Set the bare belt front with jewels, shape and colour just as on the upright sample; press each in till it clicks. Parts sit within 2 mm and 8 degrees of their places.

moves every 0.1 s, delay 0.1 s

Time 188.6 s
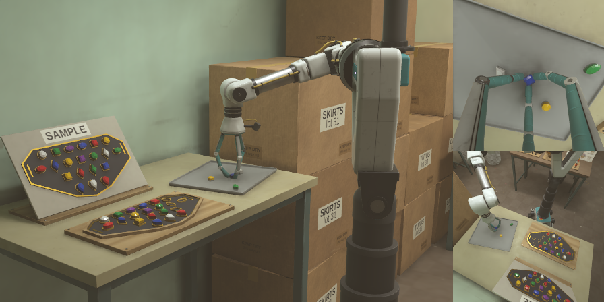C513 R505636744500600500439500421020t500484700i514508700m486509700e593535734

Rt500506497i491495496m509494496
Ri492495497m508495497
Ri494496498
Rm506495498
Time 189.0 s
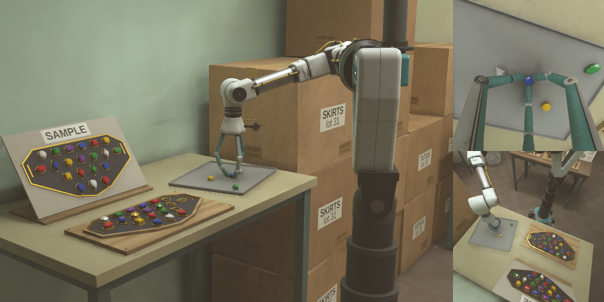C513 R505636744500600500439500421017t500484699i512507699m487508699e593535734

Rt500503499i497498499m503497499
Rm502497499
Rm502497499
Ri498497499
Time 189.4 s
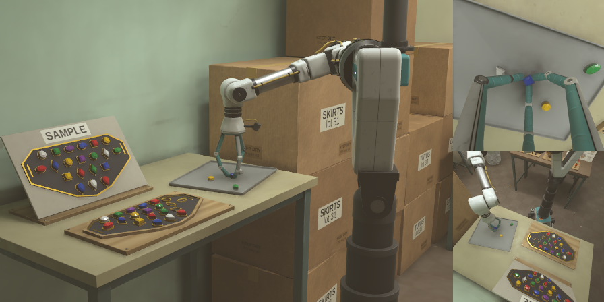C513 R505636744500600500439500421017t500483698i512507699m487508699e593535734

R501492498
R501480498
R497471490500498500500
R491468476500495500500t500505499i497498499m503495499
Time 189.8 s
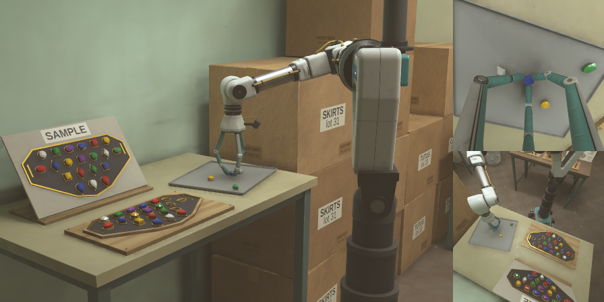C513 R505633744500600500439500421018t500483699i512506699m487508699e593535734

R482473458500492500500
R475482442500490500500m504494498
R470490431500489500500
R469496426500489500500e460505499
